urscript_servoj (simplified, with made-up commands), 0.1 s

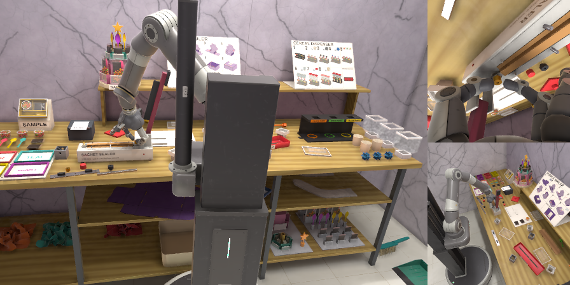R joints -73 36 -26 110 -15 32 -4, 468 387 90, 34 -7 -94, 57 81 15, 17, tips 0 -21 158, 30 122 159, 0 19 161, -30 123 159. Torso joints 734. Base. Camera -1008 149 739, 91 -8 -40, -6 -100 7
servoj([-1.2766, 0.6316, -0.4516, 1.9171, -0.2547, 0.5651, -0.0652])
rq_move(227)
set_thumb([0.000, -0.021, 0.158])
set_index([0.030, 0.122, 0.159])
set_middle([0.000, 0.019, 0.161])
set_ring([-0.030, 0.123, 0.159])
set_torso([0.734])
set_base([0.000, 0.000, 0.0000])

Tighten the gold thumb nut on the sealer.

servoj([-1.2772, 0.6340, -0.4535, 1.9136, -0.2523, 0.5706, -0.0601])
set_index([0.030, 0.123, 0.158])
set_ring([-0.030, 0.123, 0.158])
